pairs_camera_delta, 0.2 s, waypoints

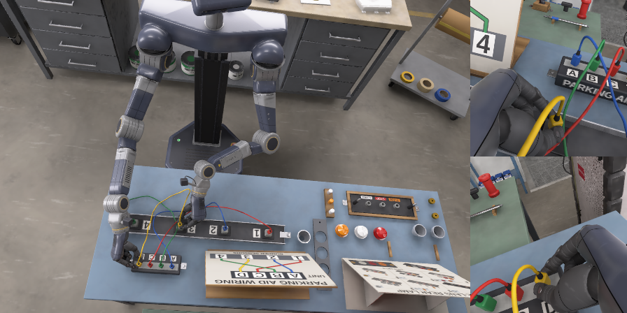R -360 393 1214, 58 68 45, -57 73 -38, 2, tips 17 34 125, 16 58 127, 7 45 63, -10 43 56, -22 42 51. L -211 266 1299, -68 61 41, -49 -79 36, 2, tips 18 -34 124, 17 -57 125, 7 -45 63, -10 -43 56, -22 -42 51. Base. Camera 1348, 11 -45 -89

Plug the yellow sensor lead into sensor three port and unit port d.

R: position x=+0 y=+2 z=+7 rotation rx=+1.3 ry=-0.3 rz=+0.0 grip=-2 thumb thumb_x=+2 thumb_y=+33 thumb_z=-15 index index_x=+6 index_y=-34 index_z=-18 middle middle_x=+0 middle_y=-1 middle_z=+1 ring ring_x=-1 ring_y=-1 ring_z=+1 little little_x=+1 little_y=-1 little_z=+1 | L: position x=-1 y=+3 z=+8 rotation rx=+1.0 ry=+0.6 rz=-0.3 grip=-2 thumb thumb_x=+1 thumb_y=-30 thumb_z=-14 index index_x=+5 index_y=+30 index_z=-15 middle middle_x=+0 middle_y=+0 middle_z=+1 ring ring_x=+0 ring_y=+0 ring_z=+1 little little_x=+0 little_y=+0 little_z=+0 | base forward=+0 left=+0 turn_left=+0.0
